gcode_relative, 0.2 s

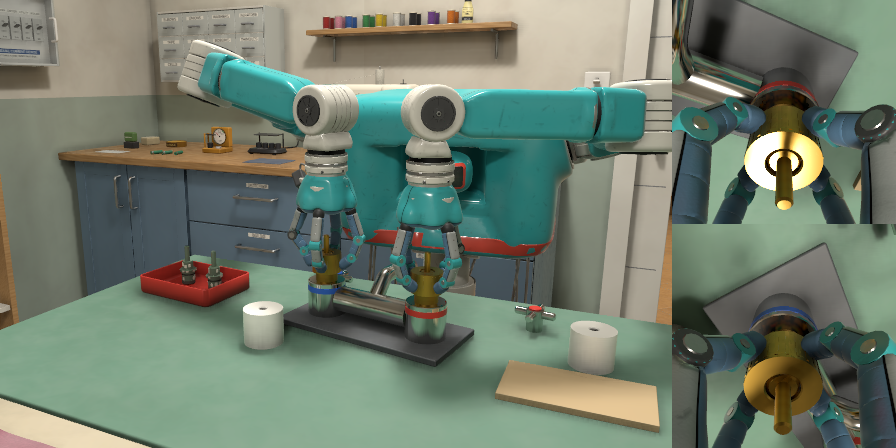R 475 -86 88, 0 0 -100, -7 100 0, 34, tips 0 -23 122, 23 0 121, 0 24 122, -24 0 122. L 515 69 89, 1 0 -100, -80 61 0, 34, tips 0 24 122, 24 0 122, 0 -24 122, -24 0 122. Base. Camera 1262 230 338, -91 -35 -23, -36 93 0

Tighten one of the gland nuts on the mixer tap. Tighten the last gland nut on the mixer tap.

T1 G91 G1 X0.0 Y0.0 Z0.0 A-0.1 B0.0 C-0.7 S20.5
T1 M100 (thumb) 0.0 -23.4 15.4
T1 M100 (index) 30.0 0.5 21.6
T1 M100 (middle) 0.0 30.9 24.0
T1 M100 (ring) -31.4 0.5 24.5
T2 G91 G1 X0.0 Y0.0 Z0.0 A0.0 B0.1 C-0.6 S21.0
T2 M100 (thumb) 0.0 20.1 10.5
T2 M100 (index) 26.5 -1.0 17.0
T2 M100 (middle) 0.0 -26.5 17.0
T2 M100 (ring) -25.1 -1.0 15.1
